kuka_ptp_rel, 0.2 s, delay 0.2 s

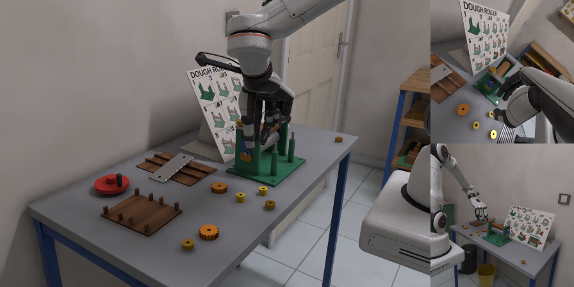R joints -32 5 118 -61 90 102, 477 112 151, 2 2 -100, 15 -99 -2, 34, tips 22 39 176, 34 94 178, 9 94 178, -14 57 94, -30 55 85. Torso joints 483. Base. Camera 51 882 496, 54 -76 -38, -81 -58 1

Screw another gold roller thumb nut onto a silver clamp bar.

PTP_REL {A1 -4.06, A2 0.72, A3 3.87, A4 1.71, A5 -2.80, A6 6.08}
GRIP(33.6)
